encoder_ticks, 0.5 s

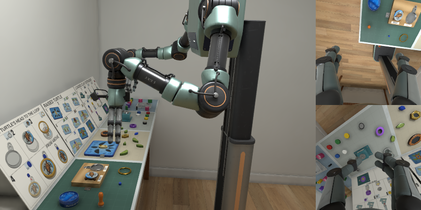R joints 8 53 70 53 -86 -76, 423 -602 232, 0 0 -100, 51 86 0, 29, tips 0 -24 145, 12 23 147, -12 23 147. L joints 3 30 116 34 -115 104, 410 346 292, 0 0 -100, 0 -100 0, 126, tips 0 75 145, 12 -74 147, -12 -74 147. Torso joints 945. Base. Camera 306 1214 615, -3 -97 -26, -100 2 4
2136,2654,2843,2650,1074,1188,29,0,-24,145,12,23,147,-12,23,147,2081,2393,3364,2433,743,3231,126,0,75,145,12,-74,147,-12,-74,147,945,0,0,2048

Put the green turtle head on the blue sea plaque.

2143,2651,2832,2647,1076,1180,30,0,-24,145,12,23,147,-12,23,147,2085,2383,3364,2421,736,3226,126,0,75,145,12,-74,147,-12,-74,147,945,-6,81,2125
